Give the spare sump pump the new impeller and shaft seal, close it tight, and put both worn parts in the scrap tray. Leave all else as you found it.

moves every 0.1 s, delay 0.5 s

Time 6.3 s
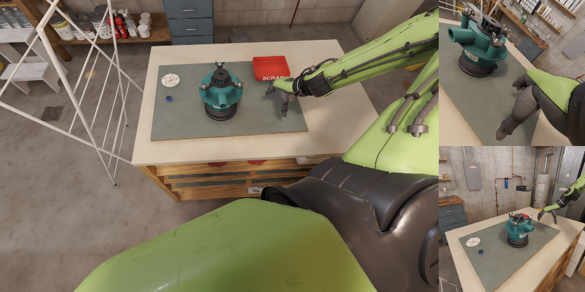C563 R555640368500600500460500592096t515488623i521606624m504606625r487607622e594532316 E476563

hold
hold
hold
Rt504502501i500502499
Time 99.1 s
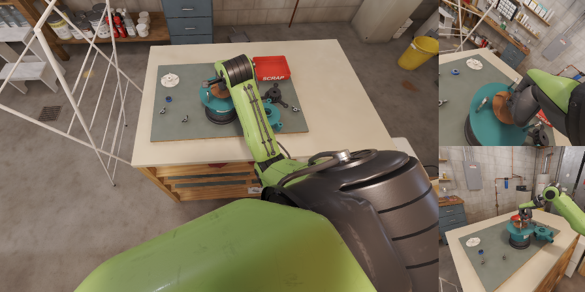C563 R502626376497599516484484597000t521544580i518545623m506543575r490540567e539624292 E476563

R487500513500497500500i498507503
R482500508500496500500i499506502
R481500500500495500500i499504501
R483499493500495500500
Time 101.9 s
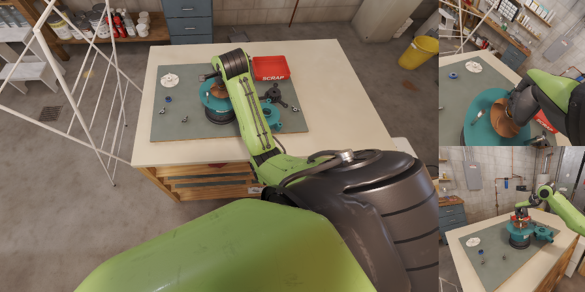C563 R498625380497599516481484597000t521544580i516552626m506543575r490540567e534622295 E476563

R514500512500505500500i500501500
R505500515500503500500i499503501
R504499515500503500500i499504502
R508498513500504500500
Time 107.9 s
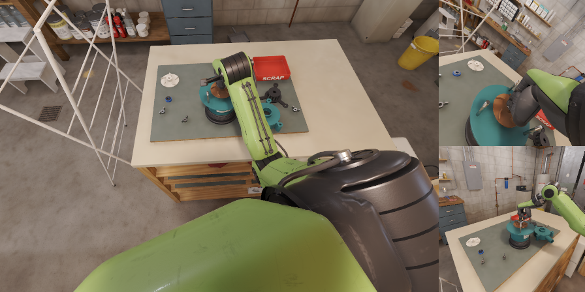C563 R501625376497599515482484597000t521544580i518546624m506543575r490540567e537623293 E476563

R493500515500499500500i499504501
R487500510500497500500i499504501
R483500505500496500500
R483500499500495500500i499503501
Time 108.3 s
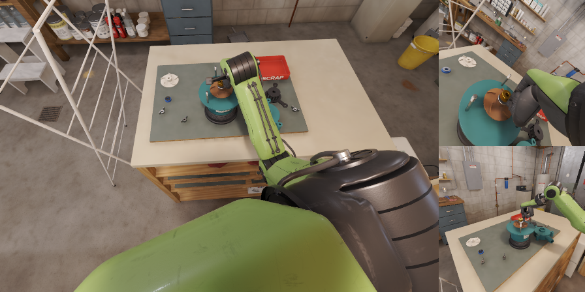C563 R506625378499599515489485598000t521544580i518545624m506543575r490540567e541622294 E476563

R485500493500495500500
R490500488501496500500i500501500
R494500485500497500500i500499499
R500500485500499500500i500499500
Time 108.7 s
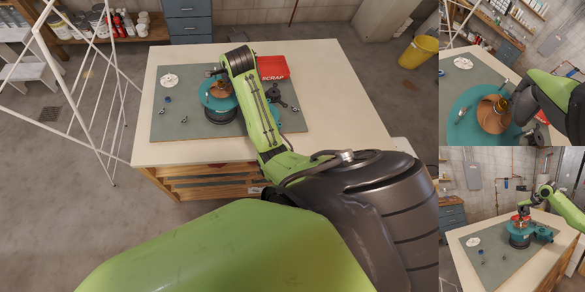C563 R504625383498599515488485598000t521544580i517548625m506543575r490540567e538620297 E476563

R506500486500501500500
R513500490500503500500i500497499
R517500495500504500500i500498499
R518500502500505500500i500501500
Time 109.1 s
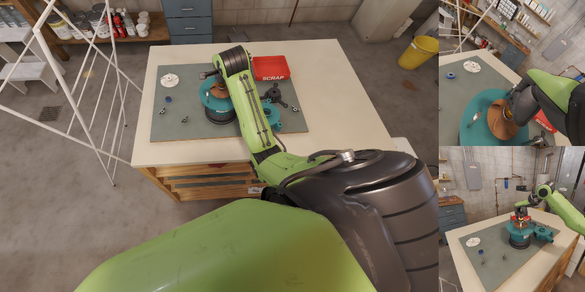C563 R499625381497599515482484597000t521544580i517551626m506543575r490540567e535621296 E476563

R515500508500505500500
R510500513500505500500i499504502
R506500515500504500500
R506500517500504500500
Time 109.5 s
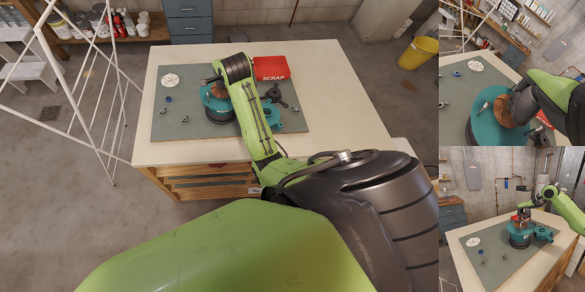C563 R501625376497599516482484597000t521544580i517546624m506543575r490540567e537623293 E476563

R507500516500504500500
R506500509
hold
hold
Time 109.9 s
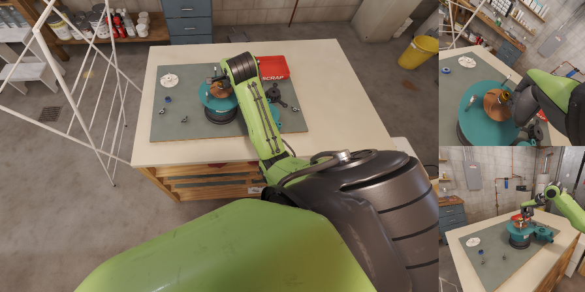C563 R506625378498599516489484598000t521544580i518543622m506543575r490540567e541622294 E476563

hold
R500492502500501500500
R499485502499501500500
R494483499497500500500
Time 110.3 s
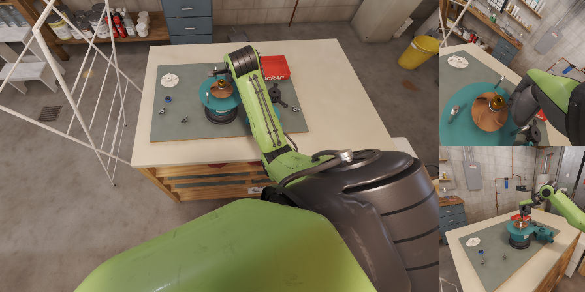C563 R509625383499599516494484599000t521544580i517548625m506543575r490540567e543620297 E476563

R488486496495498499500
R483490493492497499500
R481494493491496499500
R487497495
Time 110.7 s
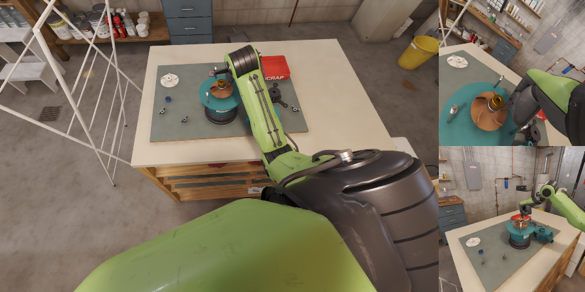C563 R509624383499599516494484599000t521544580i517548625m506543575r490540567e542620298 E476563

R495499498498499500500
hold
hold
hold
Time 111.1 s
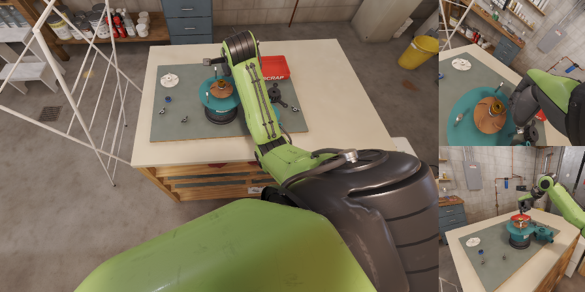C563 R505618382499600509492491599000t521544580i517548625m506543575r490540567e536617303 E476563

Rt500500507i499508502m500500504
Rt498491529i500521504m499502519
Rt496467542i501539503m499523541
Rt495449533i506548499m500555544
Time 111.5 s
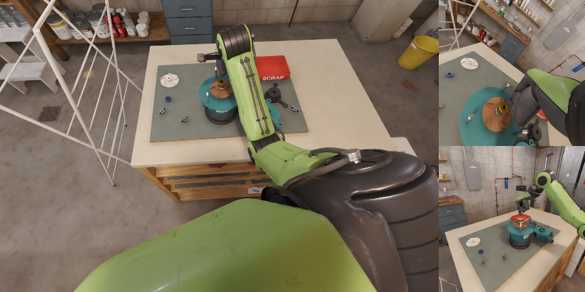C563 R502617380500600504490496599000t521544580i517548625m506543575r490540567e533616304 E476563

Rt496456514i504536497m501552528
Rt499477500i503516497
Rt499490497i503509497m501517499
hold
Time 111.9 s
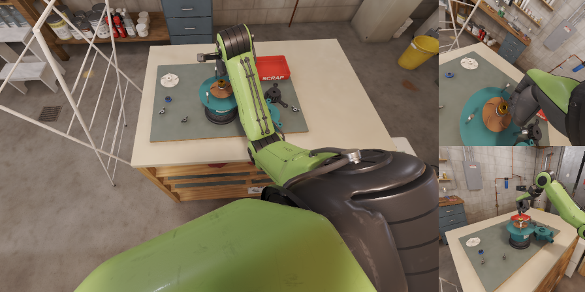C563 R502617380500600504490496599000t521544592i517555627m505543582r490540567e533616304 E476563

Ri502504499
Rt500509501i500494501m500495500
R500501500t500518501i500484501m500487500
R500503500t500517501m500487500
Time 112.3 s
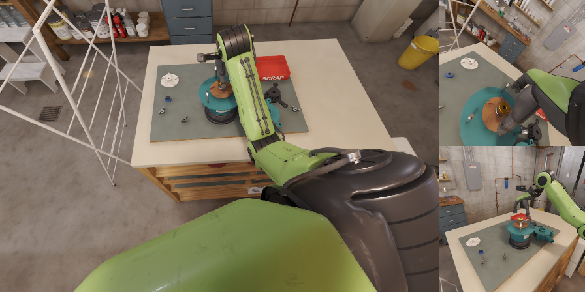C563 R502617380500600504490496599091t515493624i521601626m506597626r490540567e533616304 E476563

R500503500t500514500i500489499m500487500
Ri500488500m500488500
Rt500508500i500494500m500488500
Ri500494500m500495500
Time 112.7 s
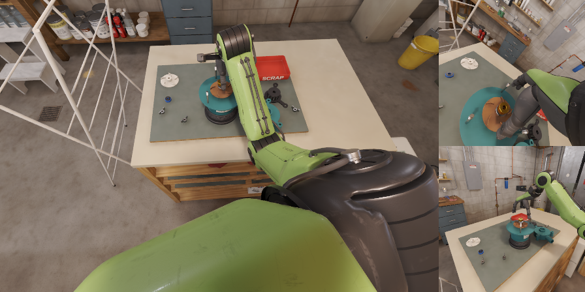C563 R502617380500600504490496599096t515491623i524604625m506605625r490540567e533616304 E476563

Ri500496500m500496500
Rt501511499i500493500m500495499r500500498
R500504500t500503500m500495500r500500499
R499511501t500503500i500496500m500496500
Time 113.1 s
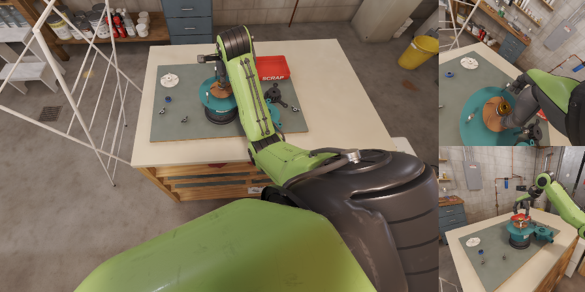C563 R502618380500600504490496599060t515510624i523585625m506587625r490540567e533616304 E476563

R499516501500499500500t499502501i500496500m500496501r500500501
R499515500i500496500m500496500
R500510499t500503500i500496500m500496500
R500505500t500504500i500496500m500495500
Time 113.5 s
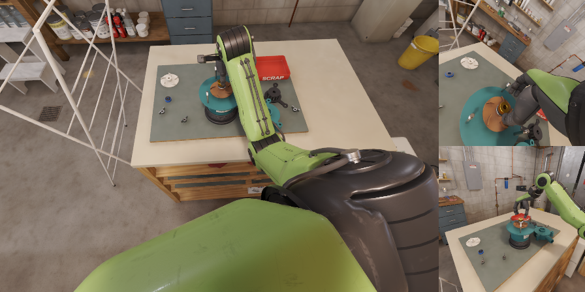C563 R502618380500600504490496599046t515517624i523578625m506579625r490540566e533616304 E476563

Rt500505500i500496500m500496500
Ri500496500m500496500
Rt500499500i500496500m500495500
Ri500496500
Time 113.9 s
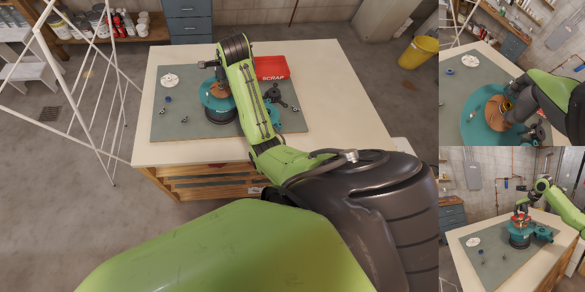C563 R502623380500600504489496599036t515522624i523572625m506573625r490540566e534618301 E476563

Ri500496500m500495500
Ri500496500m500495500
Ri500496500m500495500
Rt500501500i500495500m501500500
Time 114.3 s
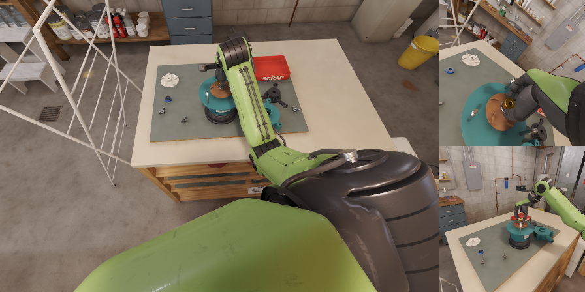C563 R502625380500600504489496599027t515525625i523567625m506568625r490540566e534618301 E476563

Rt500503500i500499500m500499500
Rt501511498i499497499m500495498r500500499
Rt502517496i499494498m499492497r500500497
Rt501514497i499494498
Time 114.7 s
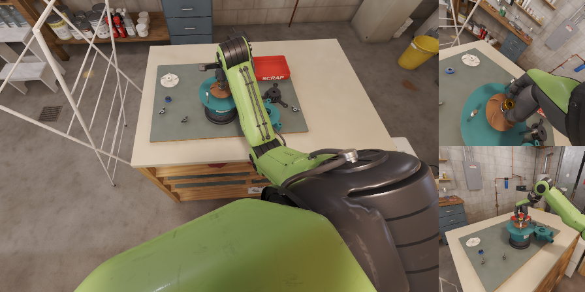C563 R502625380500600504489496599024t515523625i524562625m506562625r490540566e534618301 E476563

Rt501515496i499493497m499492496r500500497
R499495500r500500497
R499485500i499494498
R494477500500498500500m500493497r500500497
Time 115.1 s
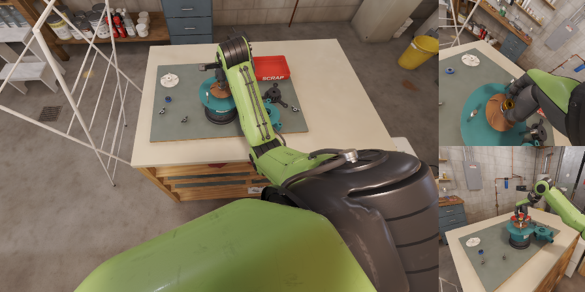C563 R502625381500600504489496599021t515524625i524561626m506561626r490540566e534618301 E476563

R484476500499495500500
R470481500499490500500t501516496i499493498m500492497r500501497
R458490501500486500500t501518495i499492497m500491496
R451498501500483501500t501520494i498491497m500490496r500501498
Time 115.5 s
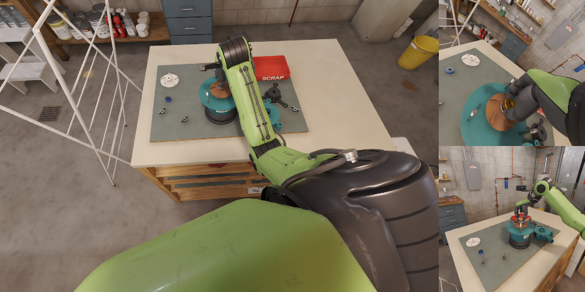C563 R502624380500600504489496599019t515526624i524560625m506560625r490540562e534618301 E476563

R448500501500483501500t501518495i498492497m500491496r500501498
R448504500500483501500t501520494i498491497m500490496
R450511500500484500500t501521494r500501499
R455522500500487500500r500501500
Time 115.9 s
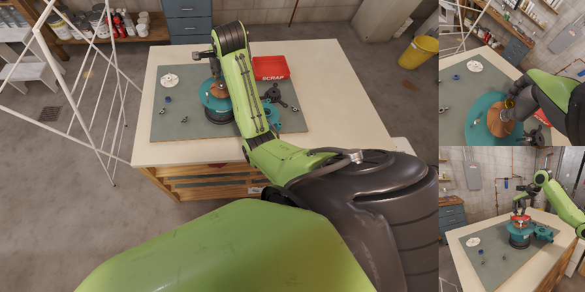C563 R495615381499600503482497598019t515526624i524560625m506561625r490540559e527614306 E476563

R462532500501490501500m499489495
R470542500501492501500
R477546500500494500500
R481548500500496500500
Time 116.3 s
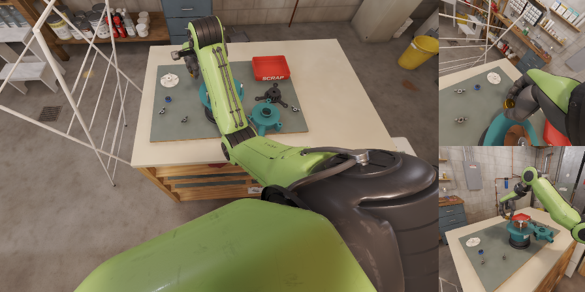C563 R474615381498600503458497591019t515526624i523560625m506561625r490542556e513611306 E476563

R483550499500497500500
R487551499
R492549500
R497544500501500500500
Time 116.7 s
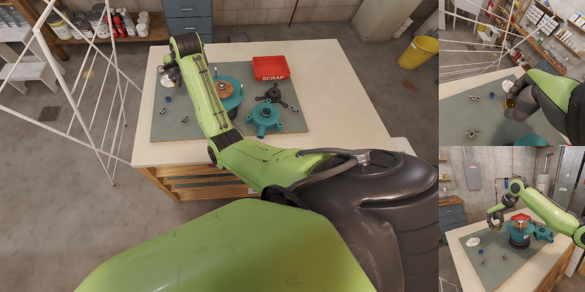C563 R458628381498600502444497583019t515526624i523560625m506561625r490543556e505610302 E476563

R500535500
R501525500
R500516500t501518495i499492497m499491496
R500509500t500514496i499494498m500492497
